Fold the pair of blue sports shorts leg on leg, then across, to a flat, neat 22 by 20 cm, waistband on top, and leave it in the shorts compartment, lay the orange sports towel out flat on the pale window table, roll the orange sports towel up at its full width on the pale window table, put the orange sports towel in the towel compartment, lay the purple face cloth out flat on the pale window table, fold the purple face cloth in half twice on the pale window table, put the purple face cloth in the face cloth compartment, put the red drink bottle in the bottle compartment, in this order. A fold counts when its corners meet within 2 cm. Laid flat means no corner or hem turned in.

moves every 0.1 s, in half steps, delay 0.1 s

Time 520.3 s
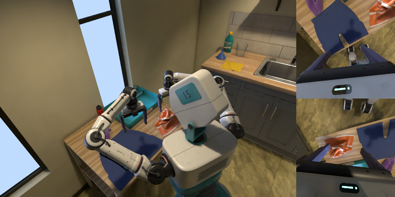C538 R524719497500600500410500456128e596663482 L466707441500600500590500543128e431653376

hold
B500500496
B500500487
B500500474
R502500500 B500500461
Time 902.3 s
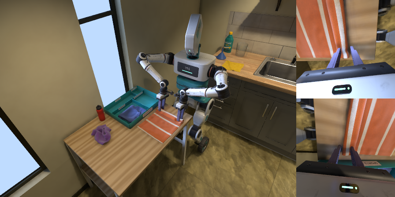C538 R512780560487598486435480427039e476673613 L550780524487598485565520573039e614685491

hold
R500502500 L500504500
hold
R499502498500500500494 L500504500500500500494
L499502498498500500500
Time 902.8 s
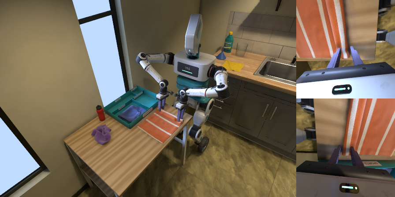C538 R512780560487598485435481427039e476673613 L550781524487598485565520573039e614686491

R497504497498500501490 L497502497498500501489
R495502495495500503500 L495502495495500503500
R497502497495500505495 L499504498495500503496
R495502497495500505500 L497504495495500505500
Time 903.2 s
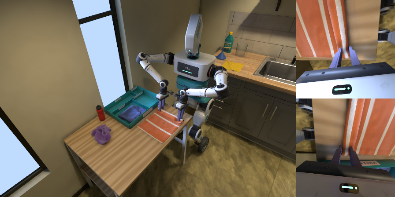C538 R511780559485597483435477427025e476674613 L550781524485597482565523573025e613686491

R497504497495500505495 L497504495495500505495
R497504495494500507500 L497504495494500507500
R495504497492500506495 L497506497492500506494
R495502497490500508500 L495504495490500508500
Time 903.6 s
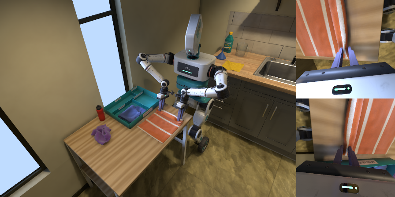C538 R511780558481596478437471428017e476674613 L549781523480596478563530572018e613686491

R495502497492500508491 L497504495490500508491
R497504497494500507491 L497506495495500505491
R498506500498500501494 L499506498498500501494
R498506500500500500495 L499506498500500500494
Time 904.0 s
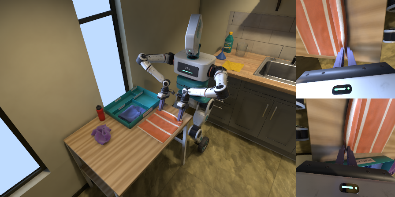C538 R510780557476593472439463430009e476675612 L549780522476593473562536570012e612687492

R500506500502500499495 L500506498500498500494
R500504500500502498495 L500506498
R500504500500502500495
hold
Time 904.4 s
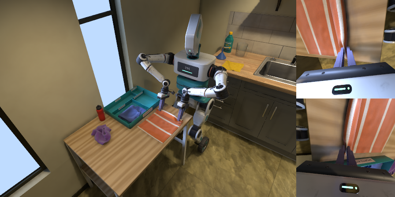C538 R510780557476593472438463430009e476674612 L549780522476593472562537570011e612687492

R500506500
R500506502500500498500
hold
hold
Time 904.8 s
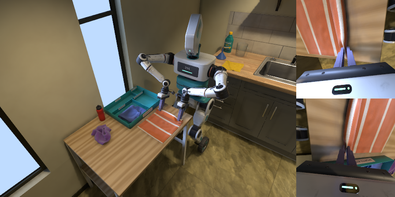C538 R510780557476593472438463430009e476675612 L549780522476593472562537570011e612687492

hold
R501498504512500491500 L504498501512500491500
R504490507522500483500 L509488506521500482500
R506486510525502479500 L510484509525500479500
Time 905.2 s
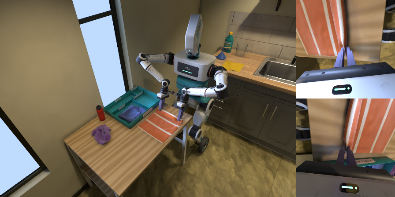C538 R510779558480595478437470428009e476674613 L549779523480595477563530571011e613686491

R508484510523502479500 L512486511525500479500
R507486512523500479500 L512488511523500479500
R509490512523500481500 L511490513523500479500
R513494515525500481500 L515492516523500479500
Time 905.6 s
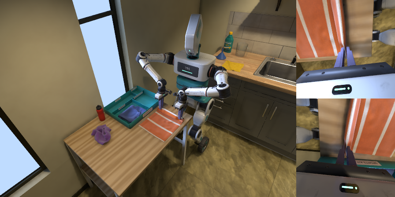C538 R512776560496600495434494425009e475672615 L551776525495600495566507575010e615684491

R514496518525500479500 L517494516523500479500
R514496518523500479500 L517496516523500479500
R512496517523500479500 L513496513523500479500
R509496512525500479500 L510496509523500479500
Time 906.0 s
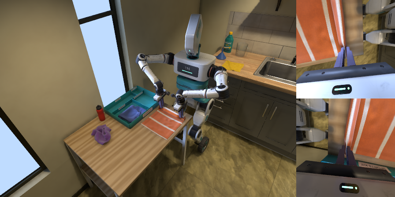C538 R515775564511598513435517426008e474676615 L555775529511598513565483574010e614687491

R504496507525500479500 L507496506523500479500e478514505
R500496502523500479500 L502496500523500479500
R495494497523500481500 L497496495523500479500
R491496494523500481500 L494496490523500479500
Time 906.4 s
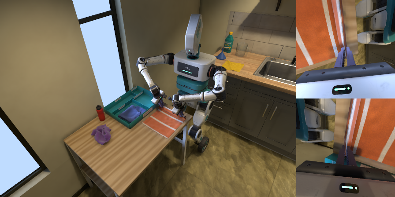C538 R516774565527591530439541432008e475683611 L556774530526591531561459568009e609690492

R490498491523498481500 L493496488521500478500
R487500487521498482500 L489500485519500482500
R483502484518500486500 L486502482516502485500
R480504479517500488500 L483504478513500487500
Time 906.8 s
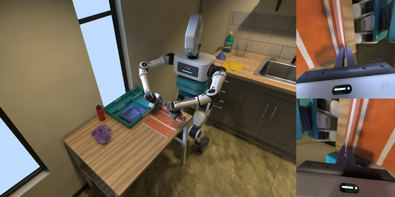C538 R514773562540580544447560440008e478691603 L553773527539580545553440560009e600697496

R477506476515500489500 L479506475511500486500
R477508476510500494500 L479508475508500492500
R478508479505498497500 L479510475503500497500
R480510479 L481510477
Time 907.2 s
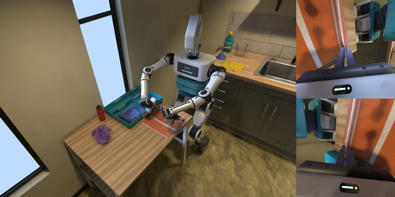C538 R509774557546573551452569446008e486699593 L549774522545573552548431554009e590704502

R484514482 L486514482
R494518492 L494518492
R503520503 L501520502
hold
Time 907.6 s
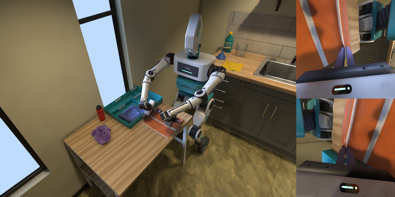C538 R507777554545572552452569446008e492704588 L546777519545573552548431554009e584707507

R501506502 L502506500
R500504500
hold
R500502500500500500512 L500504500500500498511
R500498500 L500500500
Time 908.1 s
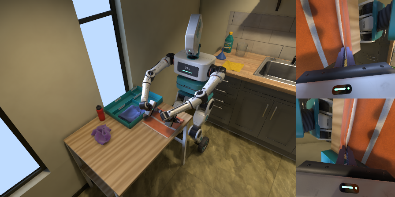C538 R507778554545572552452569446008e491704588 L546778519545573552548431554009e584707507

R498496500500500502522 L500496500498500500521
R498494500 L500494498
R500494500 L499496498
R500496498
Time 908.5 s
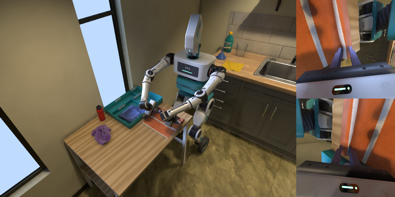C538 R507777554545573552452569446030e491703589 L546777519545573552548431555030e584707507

hold
hold
hold
R494492492490500508504 L493490494492502508504e519470482
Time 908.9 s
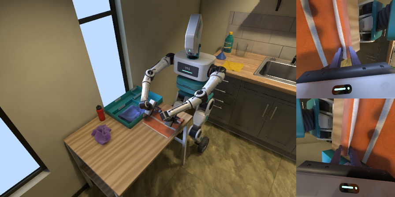C538 R507777554545573552452569446030e491703589 L546777519545573552548431555030e584707507

R489484487480502516507e462444530 L488482489481502518508
R490478490475502519500 L492476490477500521500
R494478492475500519510 L495476495477500521510
R497480495477500519500 L497478497477500519500
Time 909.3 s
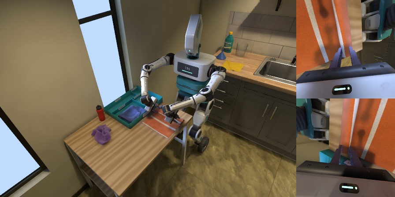C538 R505773552536584540444554437037e484693595 L545773517536584540556446563030e591698501

R499478498477500519500 L497478497479500520512
R498480500477500519500 L499482498479498520500
R498486500477500519500 L500486500477500519500
R501494502479500520500 L501492502477500519500
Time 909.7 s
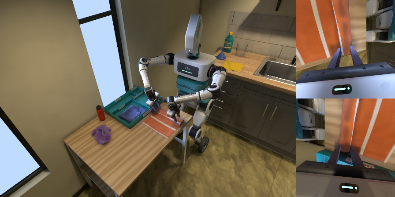C538 R505769552521595524437532429040e479682604 L544769517522595524563468571042e601688496

R503498505479500520503 L503498503479500520500
R508500508477500519500 L506500508479500520500
R510500510477500519500e497460530 L509500512479500520500e532470495
R513500515477500519500 L515500516477500521500
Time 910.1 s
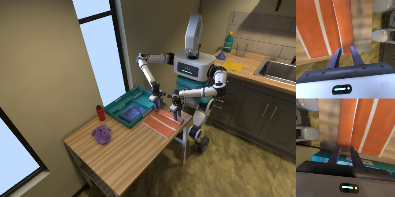C538 R506769553506600507434509425041e476674612 L545768518506600507566491574042e609683493

R516500518477500519500 L518500519477500519500
R519500523479500520500 L520500521479500520500
R519500523479500518500 L517500522481500518500
R513500513488500509500 L513500515489500512500
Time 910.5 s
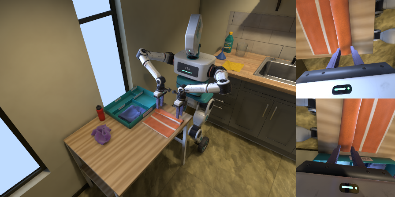C538 R510769557491599489435486426043e477665617 L549768522490599489566514574042e615677493

hold
hold
L500502500500500498500
hold
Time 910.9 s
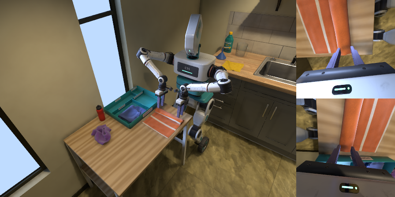C538 R511769558488598486435481426043e478664618 L550768524487598486565519573042e616676492

R500502500502500500525 L498502500500500498526
R495506495510502494500 L496506493508500492500
R494512492518502486540 L492512490516500483540
R497516495518500484539 L495516497521500482540
